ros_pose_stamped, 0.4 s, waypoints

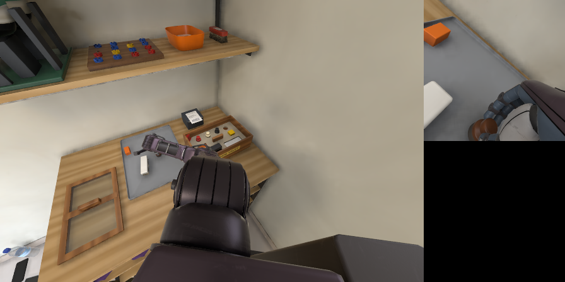R 427 -524 40, 0 0 -100, 47 -88 0, 15, tips 12 25 104, 21 52 106, 5 53 105, -8 34 53, -18 33 48. Base. Head -83 49. Camera 60 -81 684, 8 -65 -75, -99 -12 0
pose: {position: {x: 0.4268, y: -0.5236, z: 0.0400}, orientation: {x: 0.970, y: 0.242, z: -0.001, w: 0.002}}
gripper: {position: 0.0151}
thumb: {thumb_x: 0.0125, thumb_y: 0.0249, thumb_z: 0.1044}
index: {index_x: 0.0207, index_y: 0.0522, index_z: 0.1056}
middle: {middle_x: 0.0052, middle_y: 0.0532, middle_z: 0.1051}
ring: {ring_x: -0.0085, ring_y: 0.0340, ring_z: 0.0534}
little: {little_x: -0.0180, little_y: 0.0329, little_z: 0.0482}
base: {forward: 0.0000, left: 0.0000, turn_left: 0.000}
head: {pan: -1.448, tilt: 0.849}

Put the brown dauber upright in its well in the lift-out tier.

pose: {position: {x: 0.4264, y: -0.5237, z: 0.0434}, orientation: {x: 0.970, y: 0.242, z: -0.001, w: 0.002}}
gripper: {position: 0.0004}
thumb: {thumb_x: 0.0135, thumb_y: 0.0359, thumb_z: 0.1014}
index: {index_x: 0.0187, index_y: 0.0453, index_z: 0.1036}
middle: {middle_x: 0.0051, middle_y: 0.0491, middle_z: 0.1030}
ring: {ring_x: -0.0084, ring_y: 0.0340, ring_z: 0.0499}
little: {little_x: -0.0175, little_y: 0.0334, little_z: 0.0447}
base: {forward: 0.0002, left: 0.0001, turn_left: 0.000}
